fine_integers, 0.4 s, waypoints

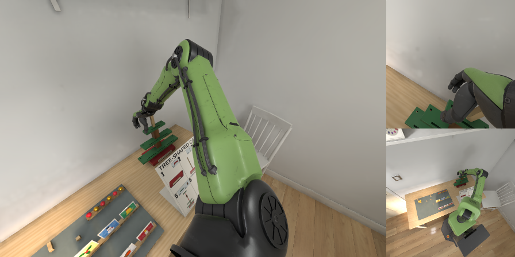R 616 -417 276, 7 9 -99, 99 -11 6, 55, tips 15 12 124, 23 82 126, 7 81 125, -10 40 66. Base. Head -60 39. Camera 93 -75 723, 39 -68 -63, -87 -49 0
61565,-41724,27586,-23209,-20750,-1753,5492,1532,1176,12428,2339,8208,12564,661,8128,12495,-977,4033,6570,0,0,0,-10530,6766

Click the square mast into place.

62112,-42930,28948,-22885,-21211,-1498,4524,1532,1676,12428,2339,7808,12564,661,7628,12495,-981,4065,6530,-1,0,5,-10515,6769
